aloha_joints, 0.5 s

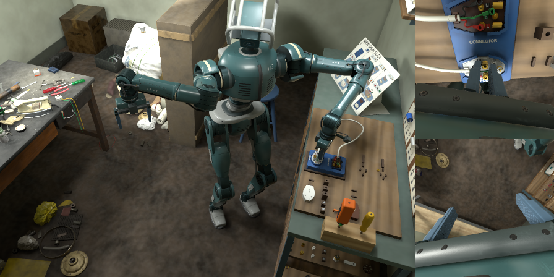R joints 113 13 70 106 64 97 55, 164 -571 345, 0 0 -100, 0 100 0, 110. L joints 98 52 -118 115 -96 68 96, 402 229 83, 1 0 -100, 55 -84 0, 15. Torso joints 431. Base. Camera 1252 -659 1253, -68 25 -69, 35 94 0
[1.709, 0.915, -2.066, 2.002, -1.669, 1.184, 1.670, 0.14, 1.974, 0.232, 1.216, 1.858, 1.120, 1.688, 0.953, 1.00, 0.431, 0.000, 0.000, 0.000]

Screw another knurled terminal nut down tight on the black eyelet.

[1.667, 0.924, -2.032, 1.997, -1.693, 1.191, 2.647, 0.14, 1.972, 0.232, 1.217, 1.860, 1.122, 1.687, 0.953, 1.00, 0.432, 0.000, 0.000, 0.000]
